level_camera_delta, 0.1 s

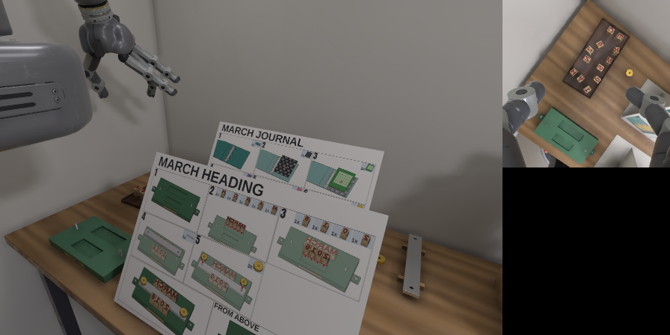R -325 118 734, 1 91 41, 100 -3 5, 100, tips 0 -63 176, 30 125 157, 0 60 178, -30 125 157. Base. Camera 1265, 1 42 91, 100 -2 0

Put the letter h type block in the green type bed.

R506511506503516499501t500499501i500501499m500500500r500501499 B500500500
